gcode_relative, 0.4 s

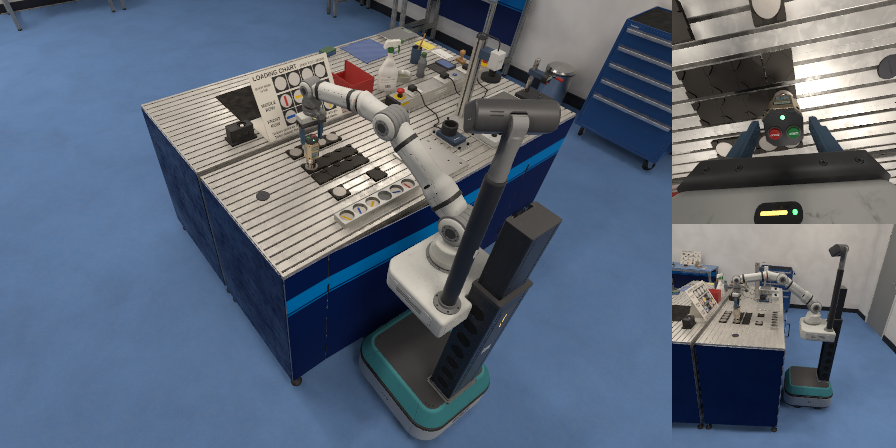R 746 134 1055, 0 1 -100, 5 100 1, 70. Base. Camera -477 921 2071, 55 -42 -72, -58 -82 3

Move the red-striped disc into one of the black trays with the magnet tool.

G91 G1 X0.3 Y23.3 Z22.3
